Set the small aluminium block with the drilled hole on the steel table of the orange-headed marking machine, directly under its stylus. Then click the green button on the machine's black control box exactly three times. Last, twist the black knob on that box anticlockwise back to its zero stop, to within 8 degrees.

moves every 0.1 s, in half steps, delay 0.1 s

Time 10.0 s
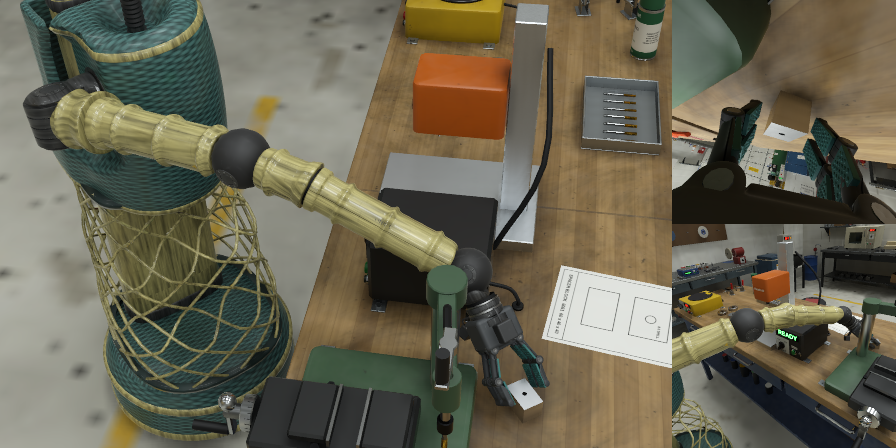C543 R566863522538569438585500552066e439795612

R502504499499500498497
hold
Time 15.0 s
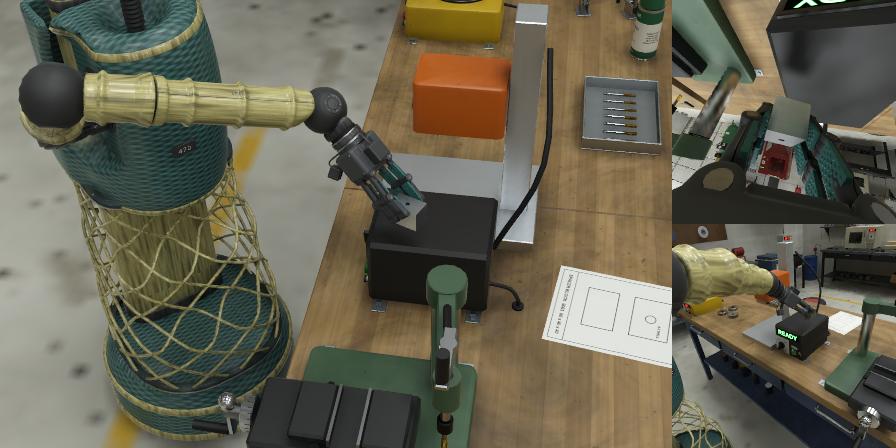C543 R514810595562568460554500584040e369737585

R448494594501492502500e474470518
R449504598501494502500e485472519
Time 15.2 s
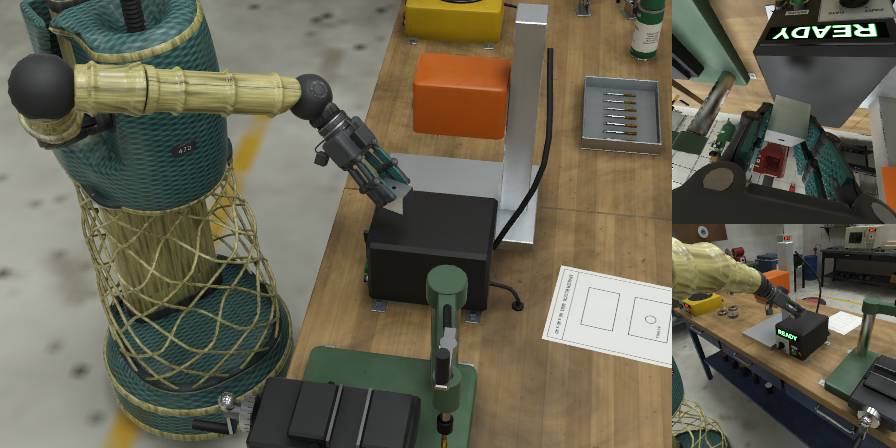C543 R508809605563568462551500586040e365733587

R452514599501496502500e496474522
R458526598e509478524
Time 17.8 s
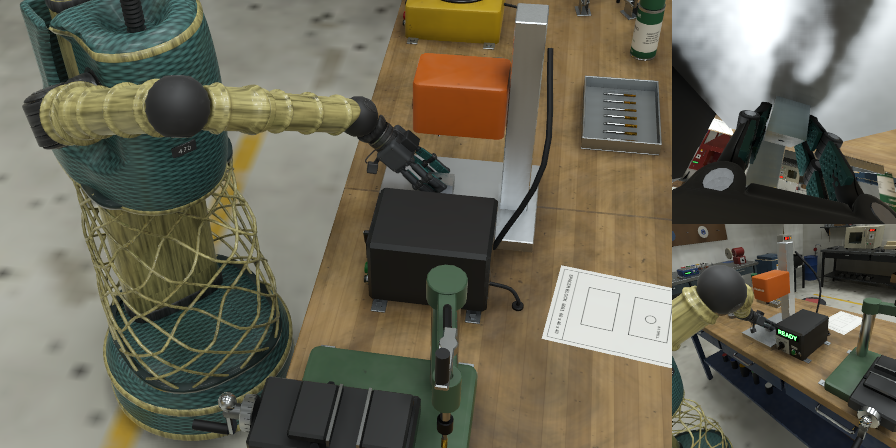C543 R536857663572568485520500598062e416757603

R500500500500500500500
hold
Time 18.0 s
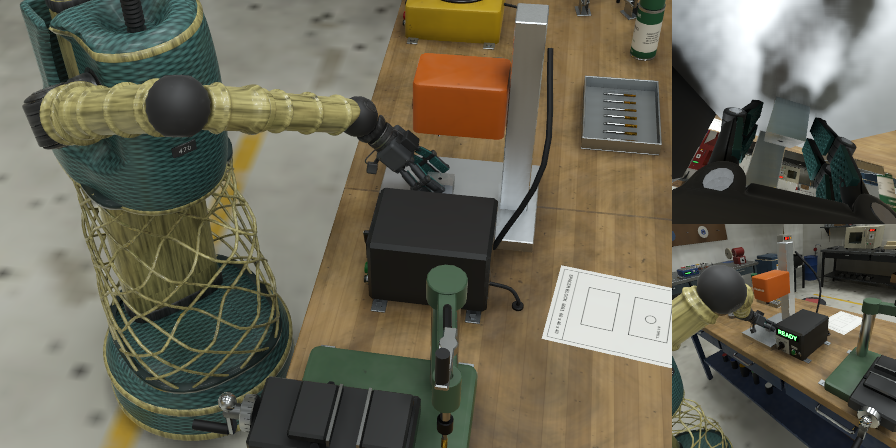C543 R536857663572568485520500598064e416757603

hold
R480492504
R460482507500500500491
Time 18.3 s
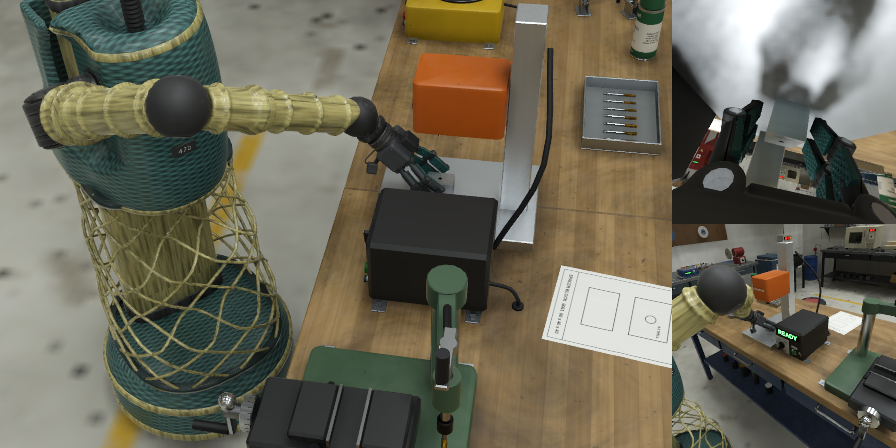C543 R536857663571568485520500598064e416757603

R443462512
R433446513500500500472
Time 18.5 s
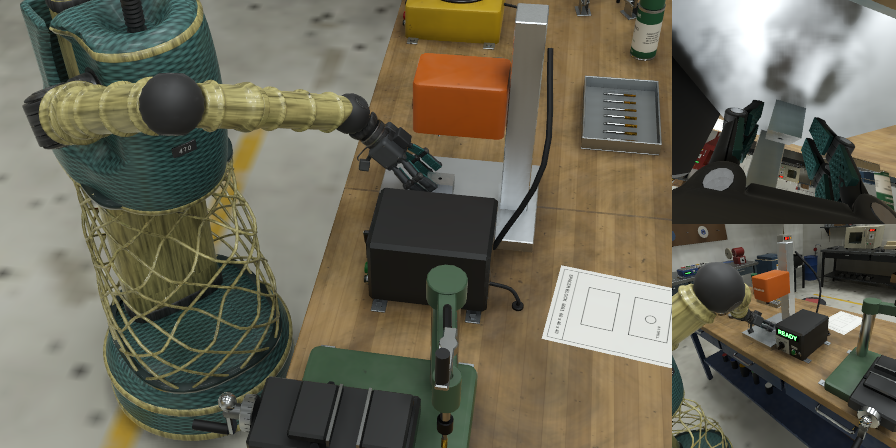C543 R530854664572568485520500598056e413755602

R440442494
R449448469499500498482
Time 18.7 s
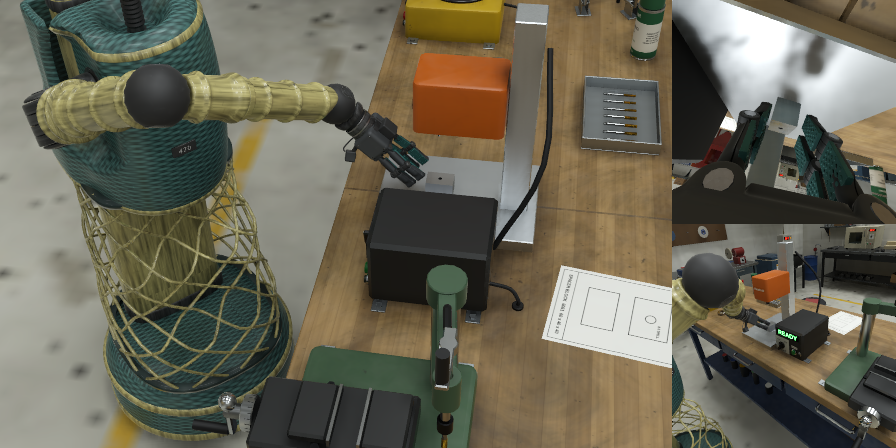C543 R522846665572568485520500598034e405747600

R438466445
R421486436500500500493
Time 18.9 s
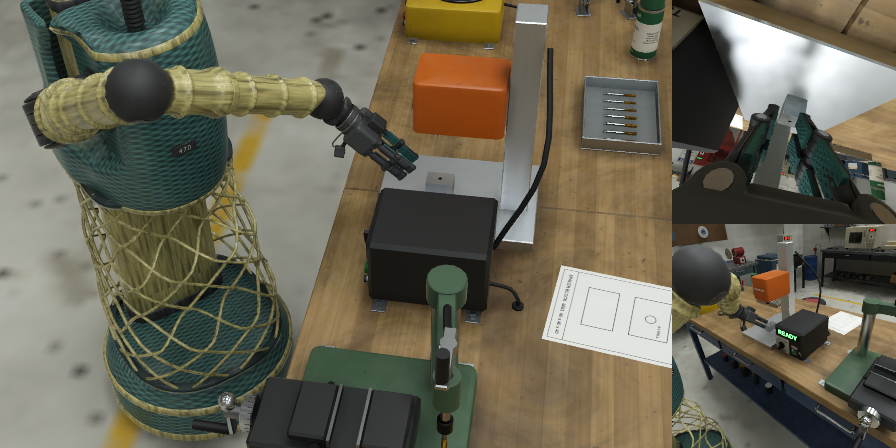C543 R517842661573567485520500598025e401745598

R414494433e406496442
R414500433500500500482
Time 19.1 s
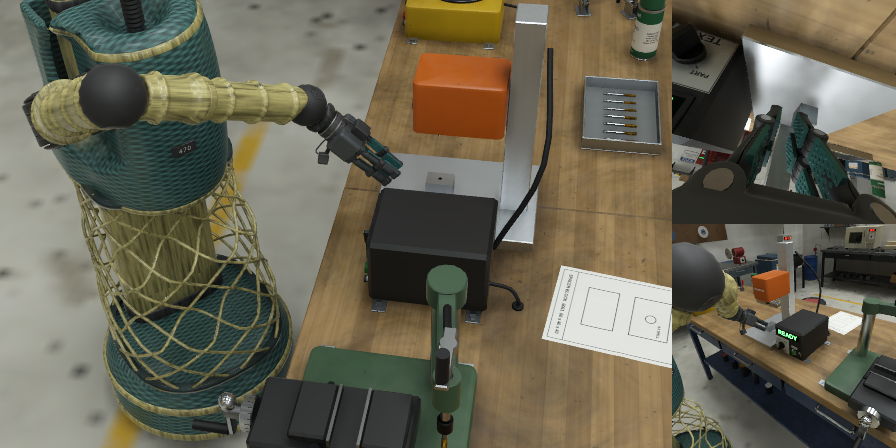C543 R508841653573567485520500598018e391743592

R417508428
R424514424
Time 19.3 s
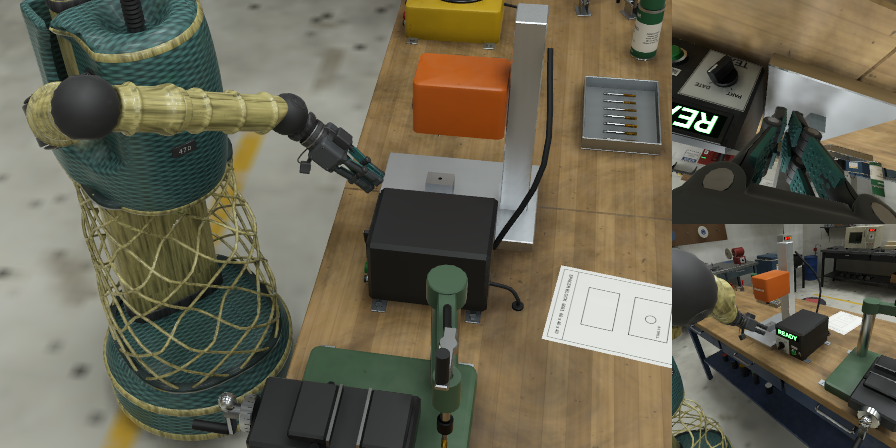C543 R496842644573567485520500598000e375744583

R435522419
R445532412
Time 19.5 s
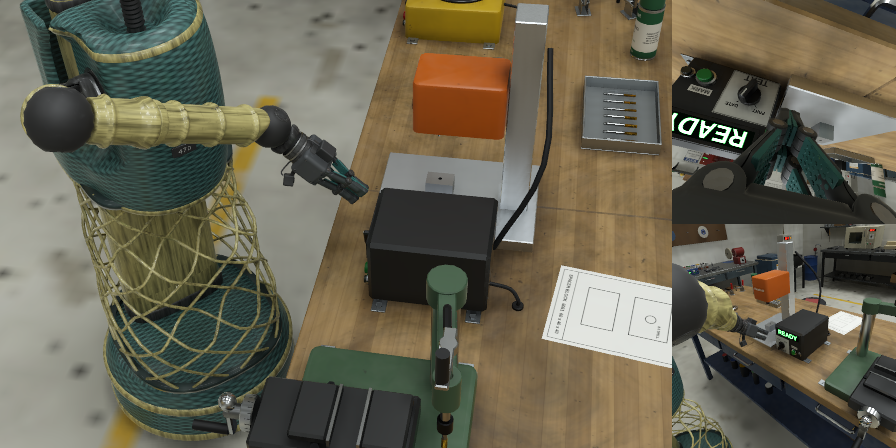C543 R490843637573567485519500598000e370745580

R463544409
R481554407
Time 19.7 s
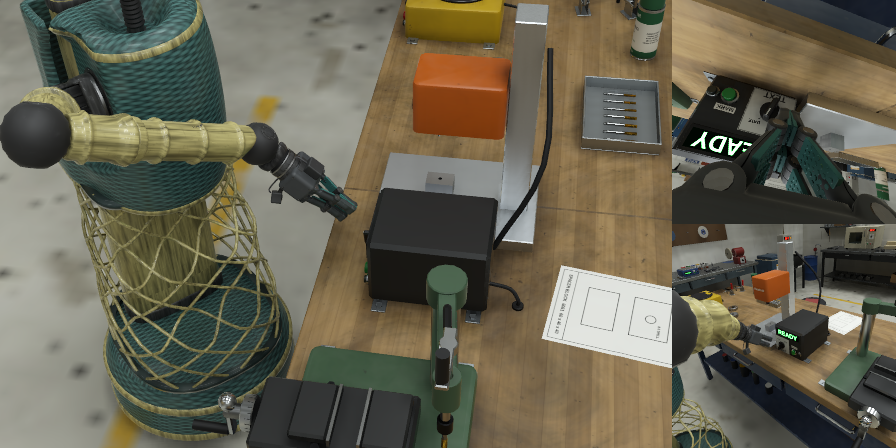C543 R484849625573567485519500598000e357751572

R501560410
R511560418
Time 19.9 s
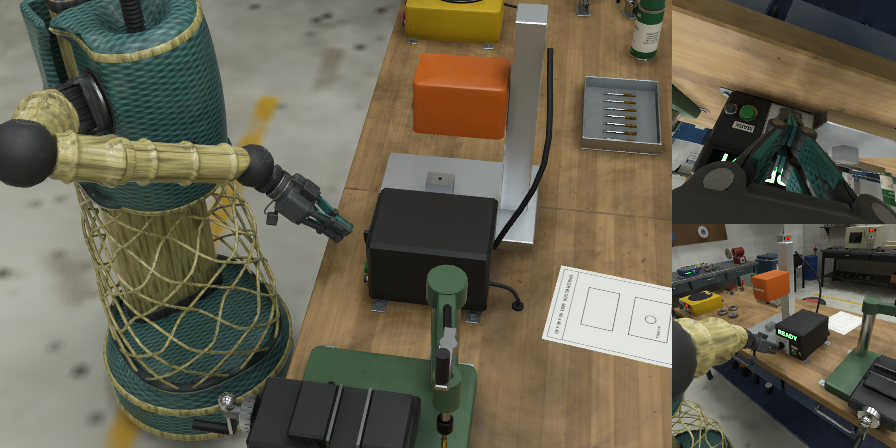C543 R484853617573567486519500598000e355754569

R513548436
R509532458e499524488
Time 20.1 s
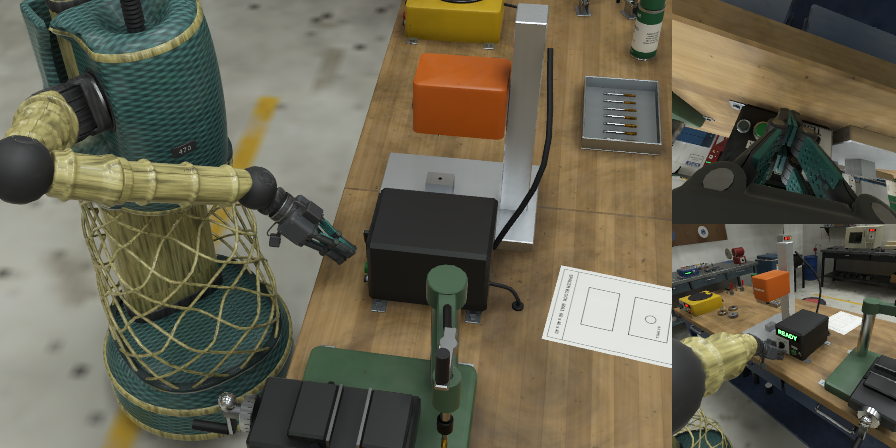C543 R485860608573567486519500598000e352760566

R505514480e501508496
Re502502499
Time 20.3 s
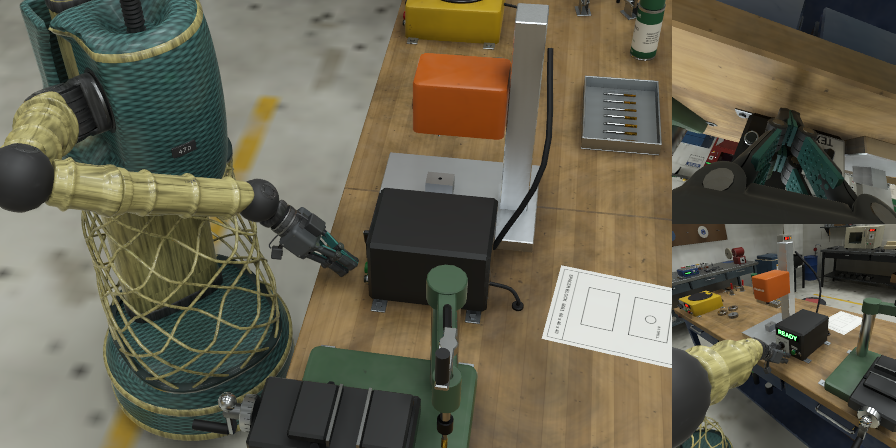C543 R486863605573567486519500598000e352763564

hold
hold
hold
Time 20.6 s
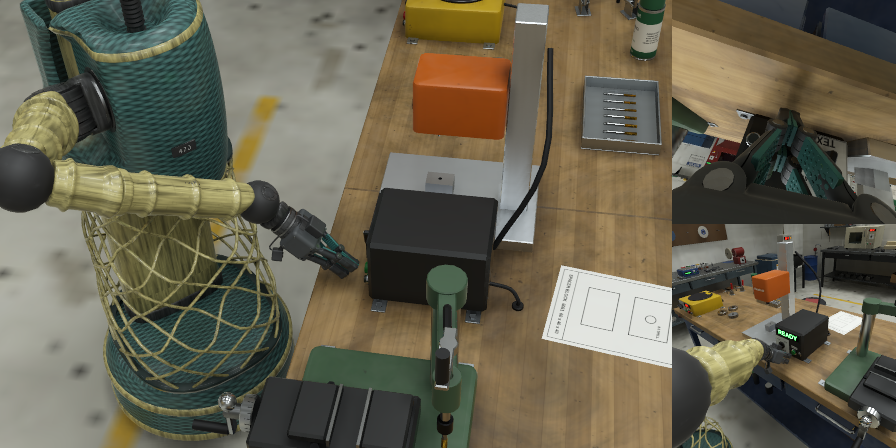C543 R486863604573567485520500598000e352763564

hold
R501498502
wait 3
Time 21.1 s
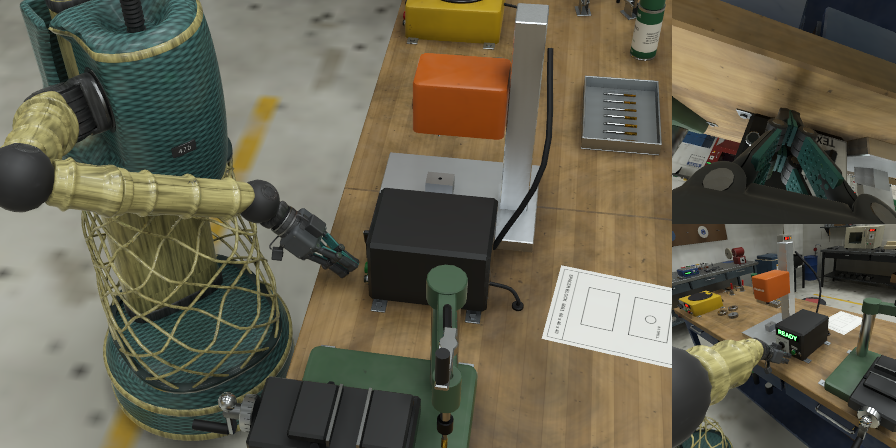C543 R486863605573567485520500598000e352763564

R510500497
R519500494
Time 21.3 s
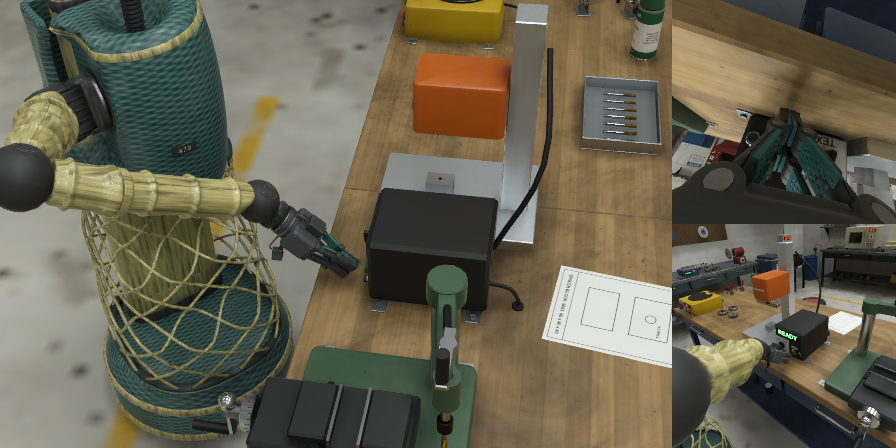C543 R487863604573567485520500598000e353763564

R521500494
R520500496
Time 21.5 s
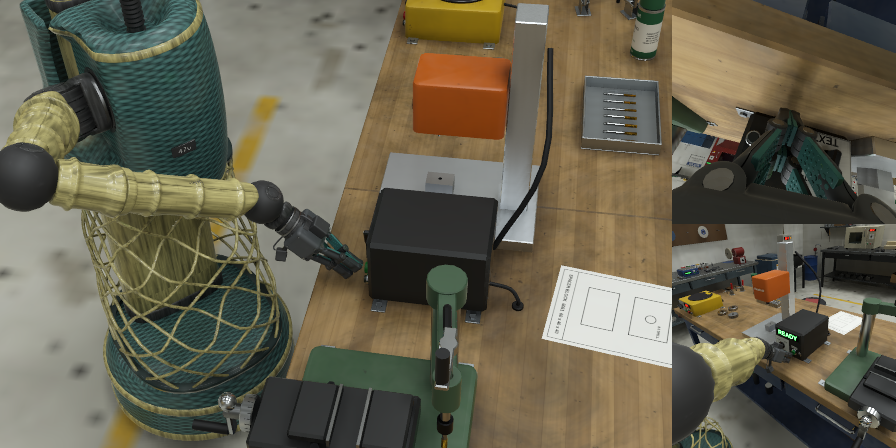C543 R489863604573567485520500598000e354763565

R516500497
R514500498
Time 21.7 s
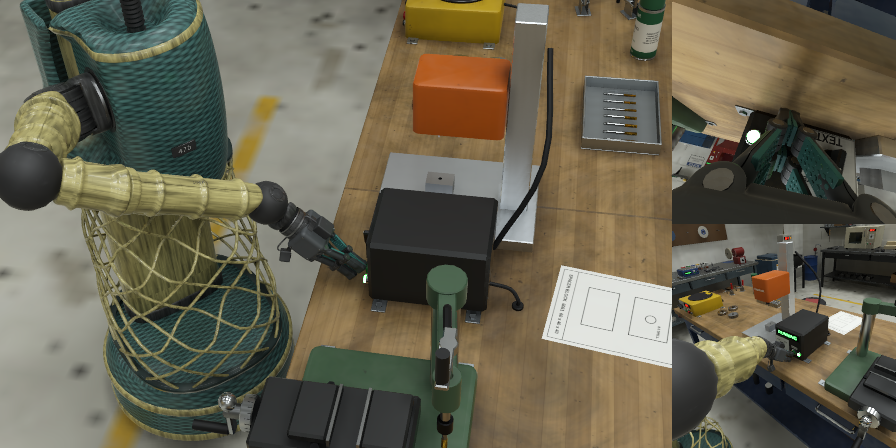C543 R491863603573567485520500598000e356763565

R512500499
hold
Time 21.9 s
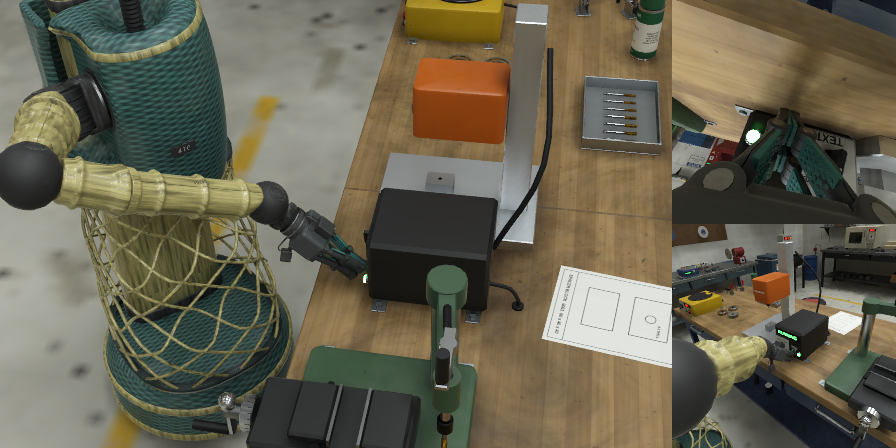C543 R491863603573567485520500598000e356763565

hold
hold
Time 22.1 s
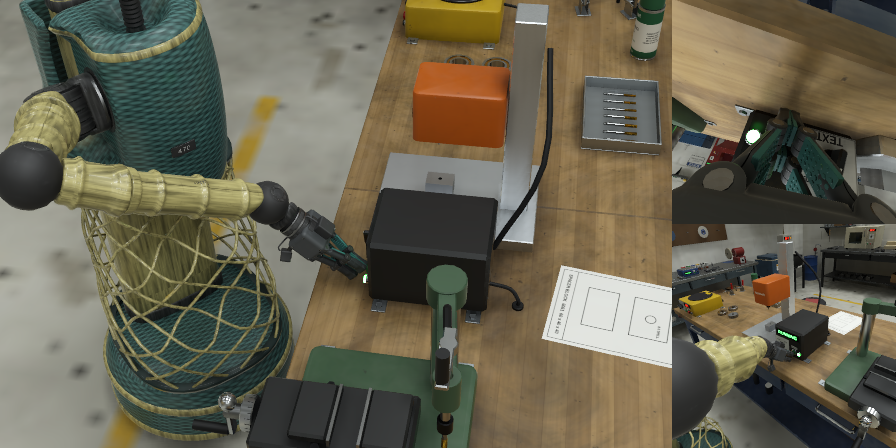C543 R491863603572567485520500598000e356763565

R496500501
R485500504
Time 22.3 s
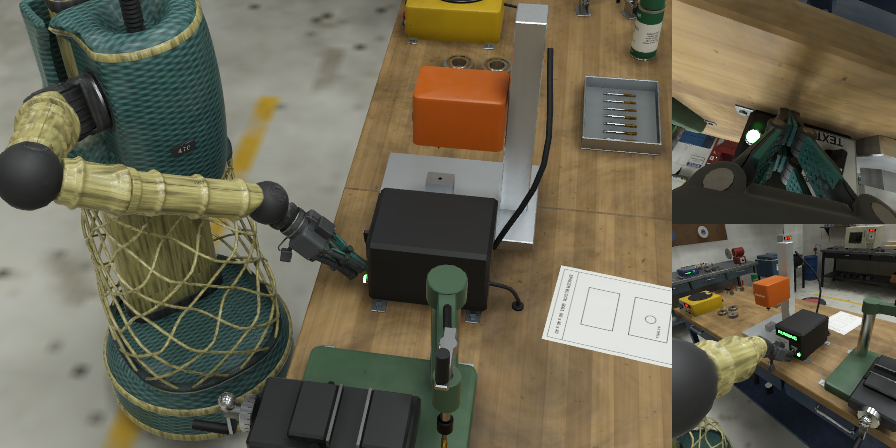C543 R490863603573567485520500598000e356763565

R483500505
R492500502
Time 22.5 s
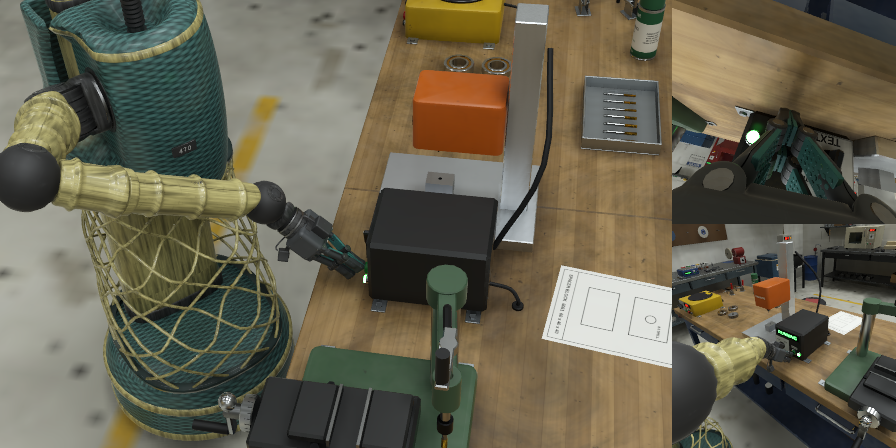C543 R489863604573567485520500598000e355763565

R506500498
R516500497
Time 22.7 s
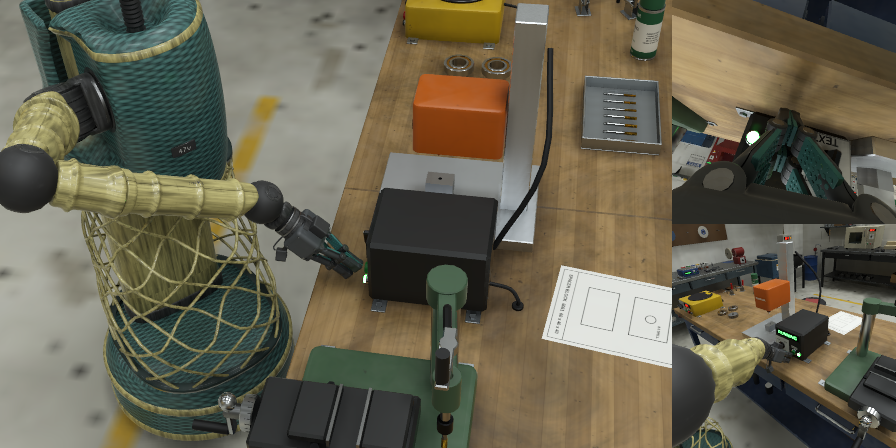C543 R489863604573567485520500598000e354763564

R518500497
R514500498
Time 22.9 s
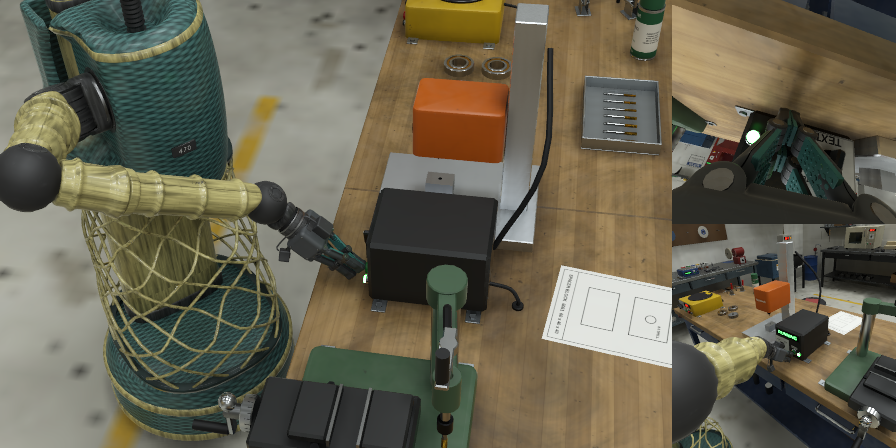C543 R490863603573567485520500598000e355763565

R510500499
hold
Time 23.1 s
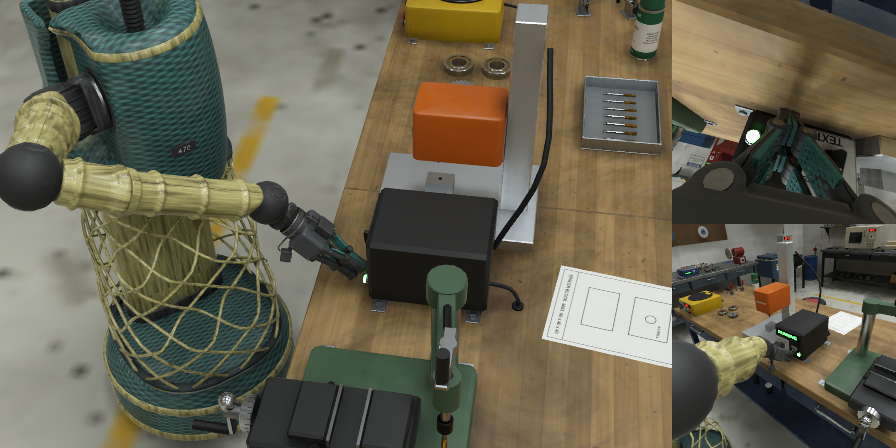C543 R491863603573567485520500598000e356763565

R508500498
hold
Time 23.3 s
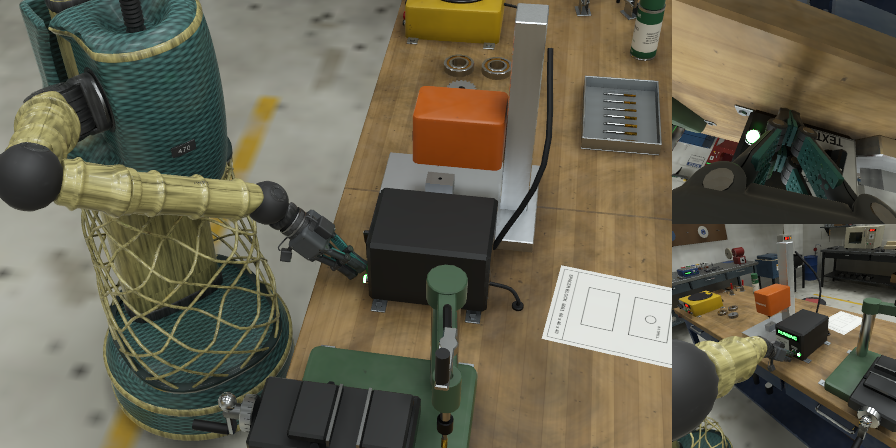C543 R491863603573567485520500598000e356763565

hold
R500500500
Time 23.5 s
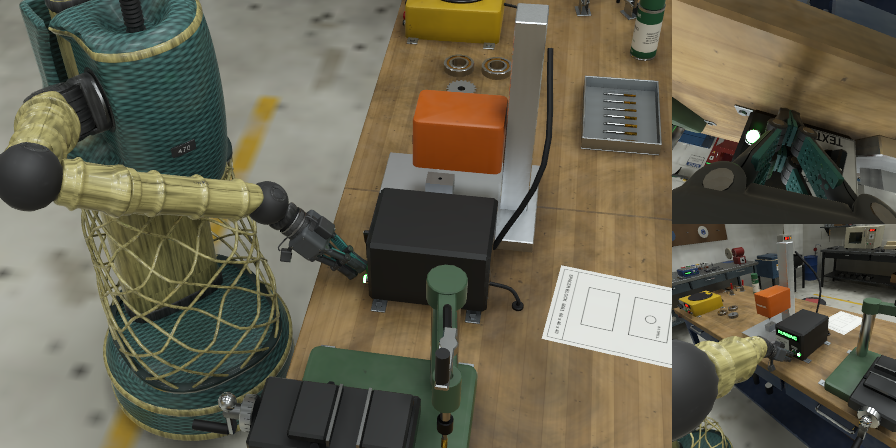C543 R491863603573567485520500598000e356763565

R488500503e489498499
R483500505e485496498
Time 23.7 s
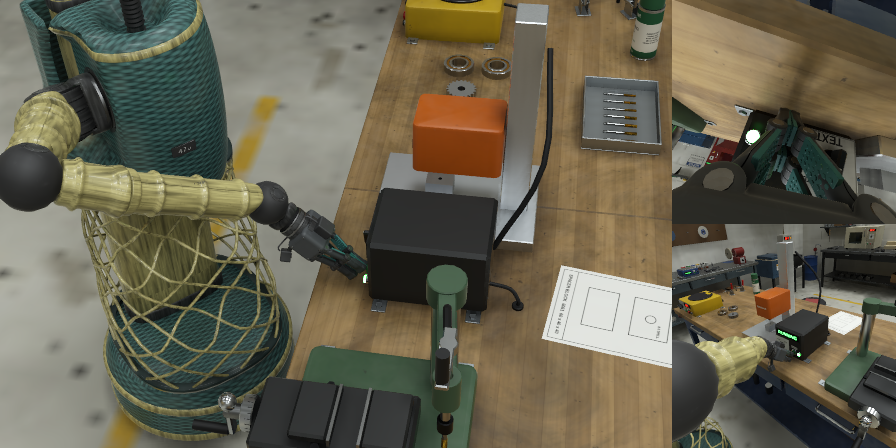C543 R490863603573567485520500598000e356763565

R488498503e491498498
R500500500e500498500
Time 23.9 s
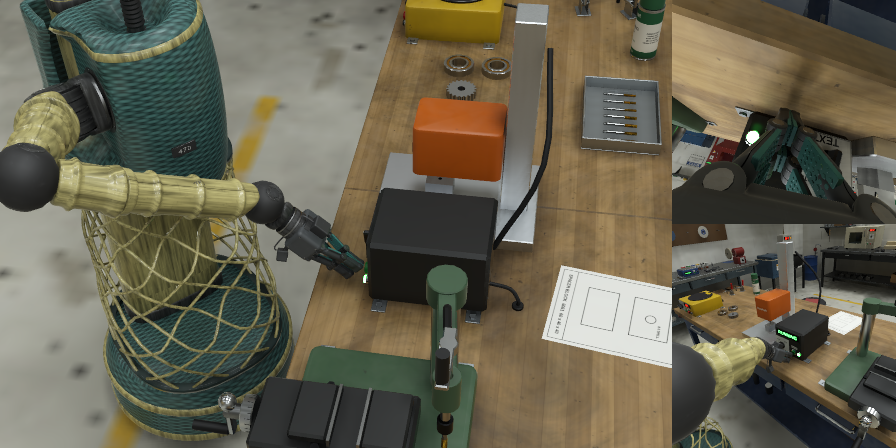C543 R488863604573567485520500598000e354763565

R512500497e509498504
R516500497e514498504
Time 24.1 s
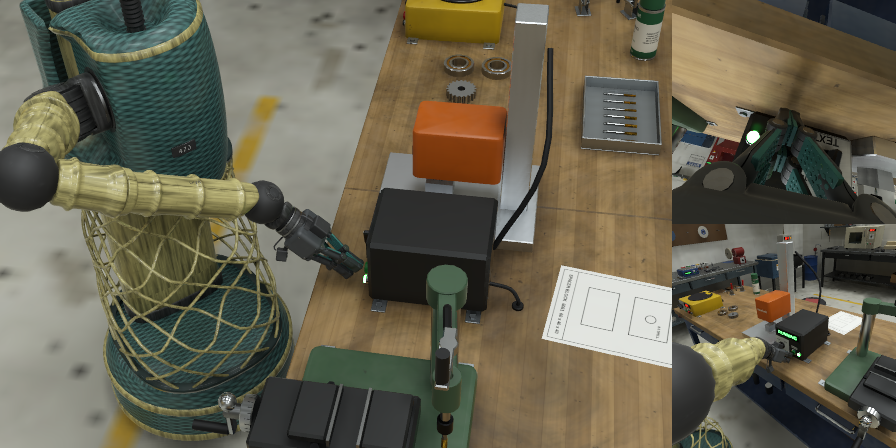C543 R489863604573567485520500598000e354763565

R516500497e514498504
R512500499
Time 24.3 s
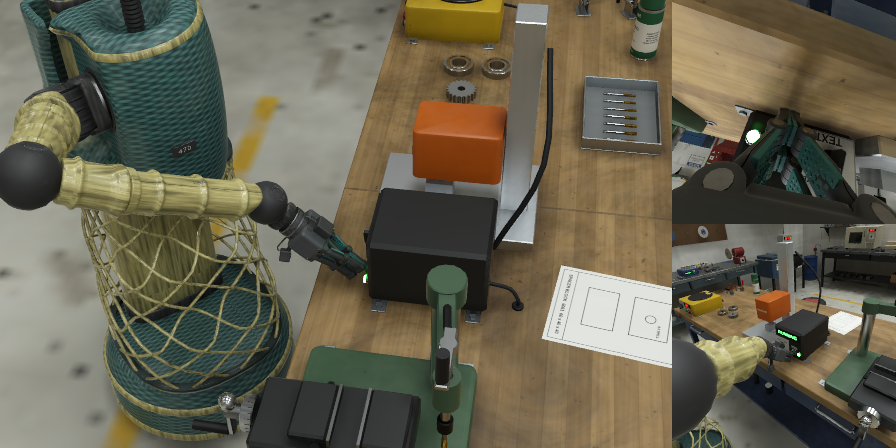C543 R491863603573567485520500598000e356763565

hold
hold
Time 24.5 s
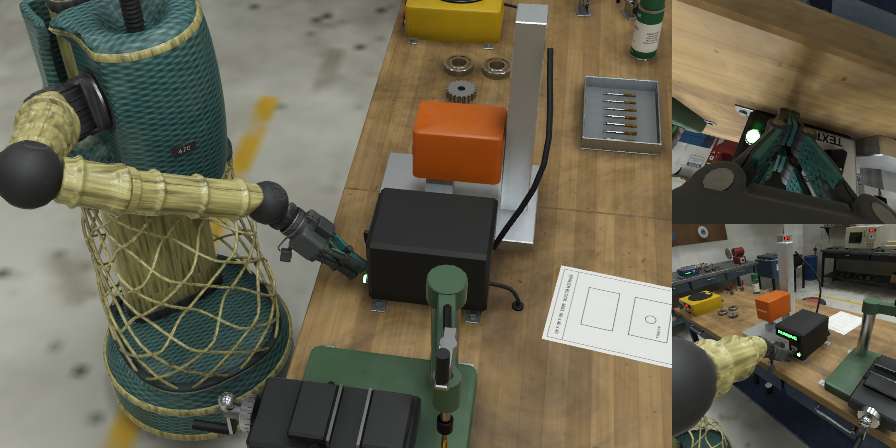C543 R491863603573567485520500598000e356763565

R494498502
R479496506501500498500
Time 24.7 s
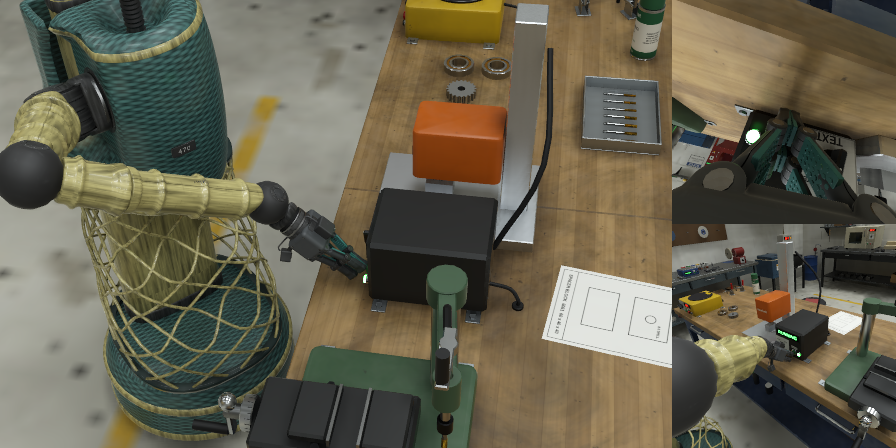C543 R491863603573567485520500598000e356762565

R464492525506500492500
R459488545511502486522
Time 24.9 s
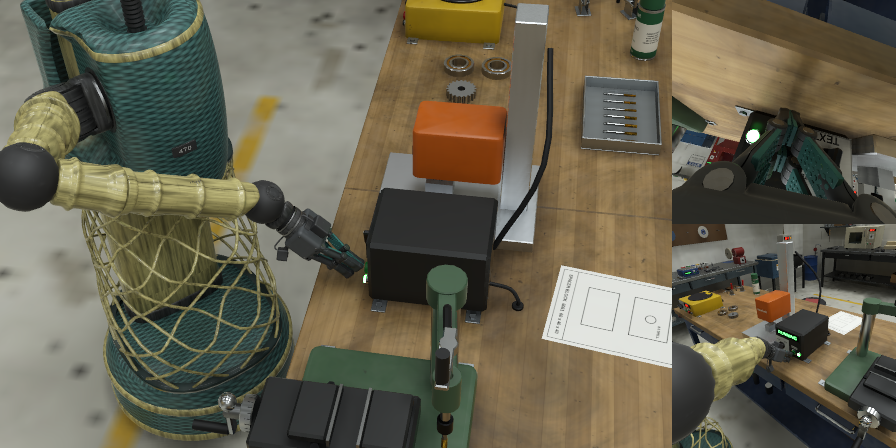C543 R488862605573566486520499598000e354763565

R481488557515502481500
R508488562519502478533
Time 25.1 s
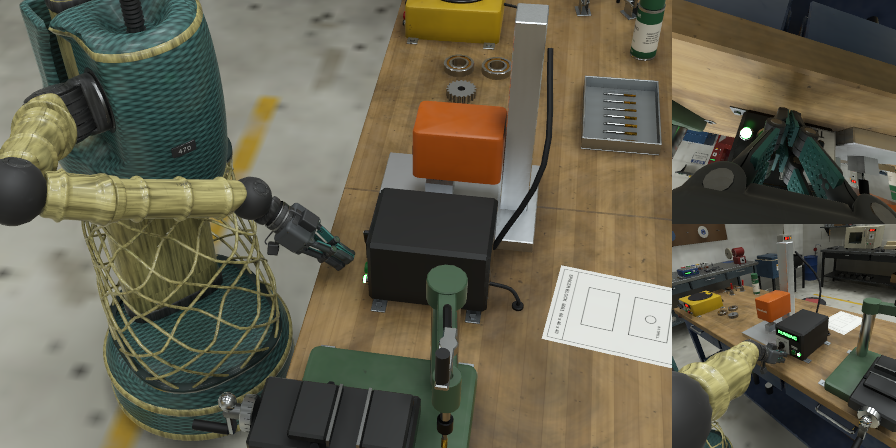C543 R484860610577563488520493598010e349768562

R523488564520502475500
R527488557518502476500e512594476
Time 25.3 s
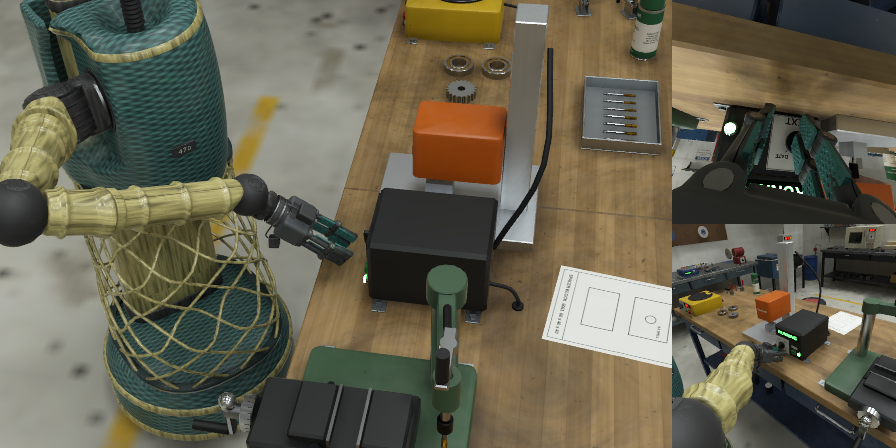C543 R486859619583555493520482596034e348783557

R531494535514502483500e521562488
R537498512506500492500
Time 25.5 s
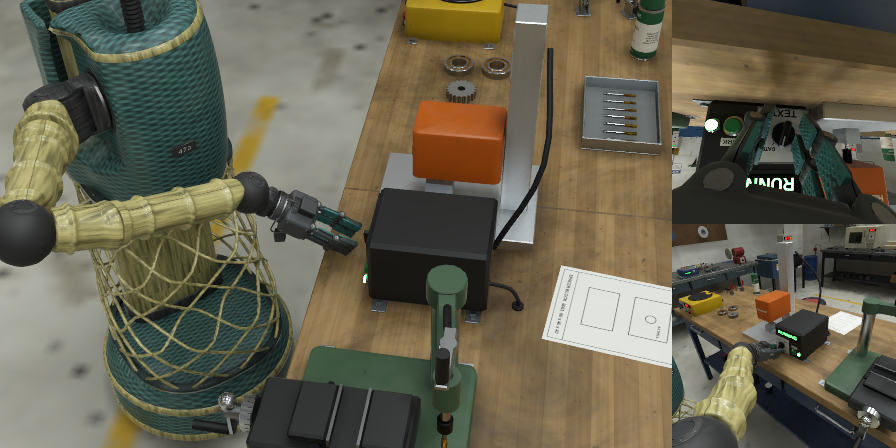C543 R489858623586550495520476595034e350789555

R535500500
R528498496501500498497
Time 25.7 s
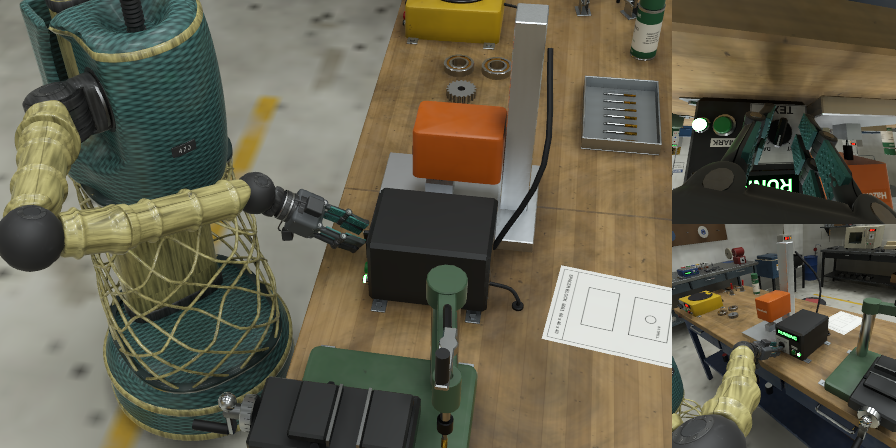C543 R492858623587549495520475595034e352790555

R516498497
hold
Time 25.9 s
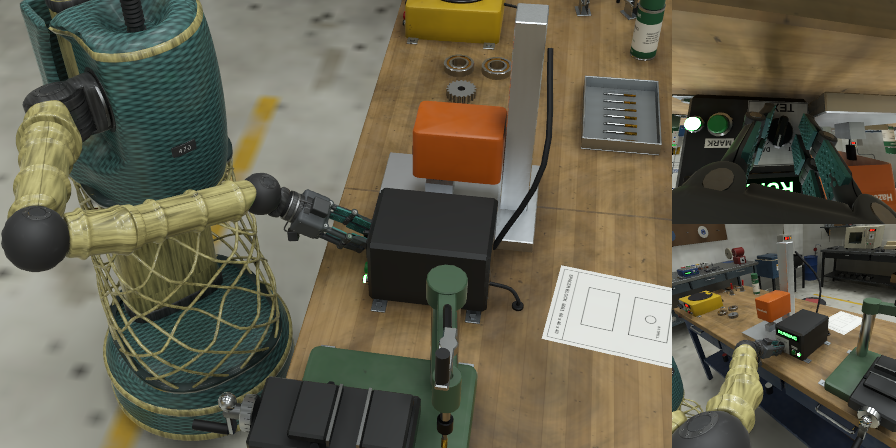C543 R495858623587549495519474595032e354791556

hold
R500500500500500500469
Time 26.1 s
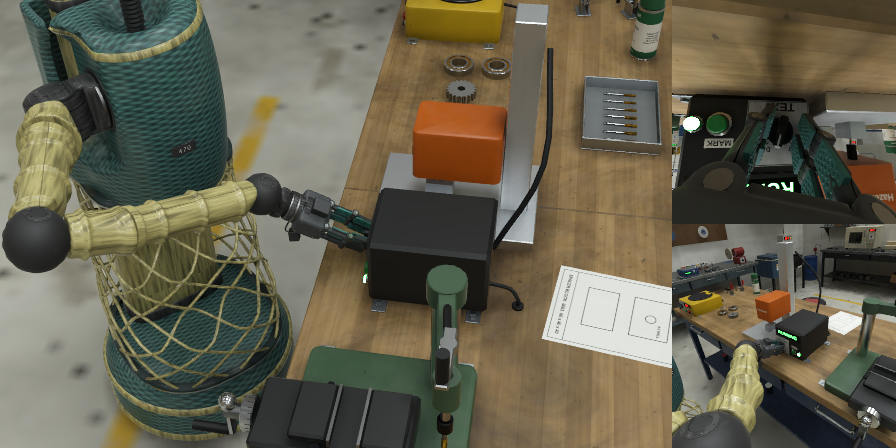C543 R495858623587548495520474595031e354791556

hold
hold
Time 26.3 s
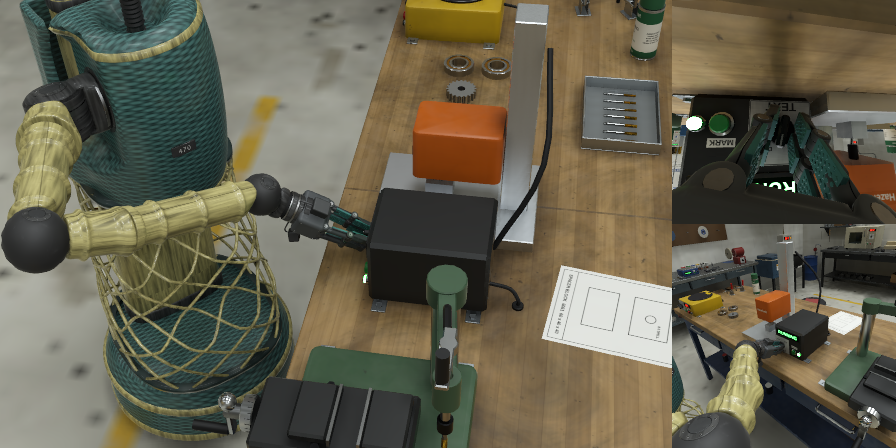C543 R495858622587548495520474595013e354791555

hold
hold
hold
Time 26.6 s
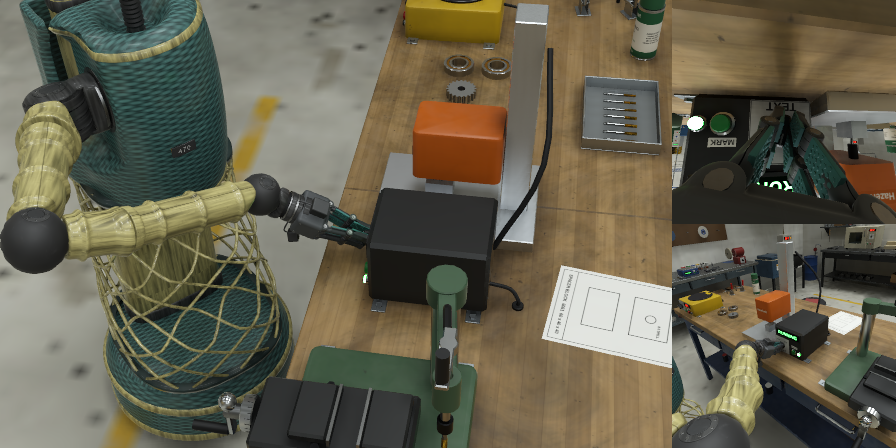C543 R494858622587548495520474595011e353791555

R506502505488498503500
R505502503476498505500
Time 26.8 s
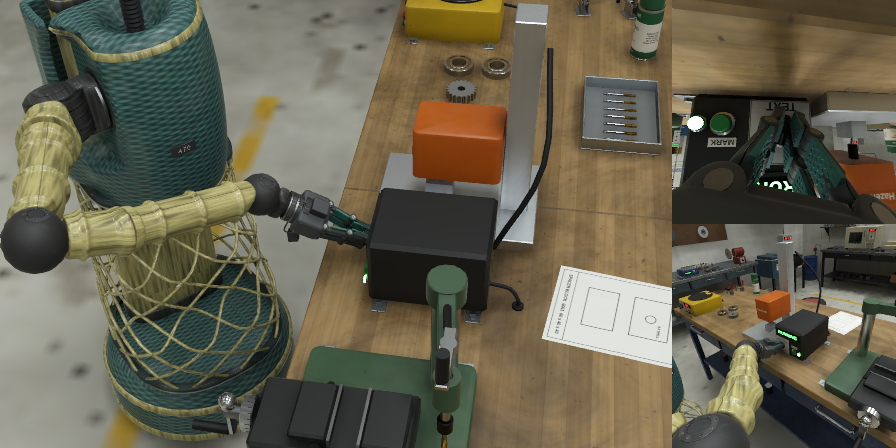C543 R494858622587548494520475595011e354791555

R505502503469498507500
R505502503465498508500
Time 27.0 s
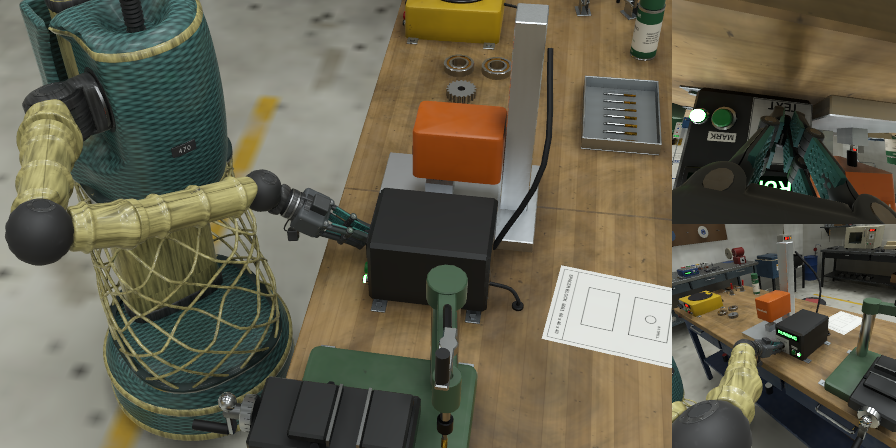C543 R495858622586549489520486597011e356788557

R505502503463498509500
R505502503463498509500
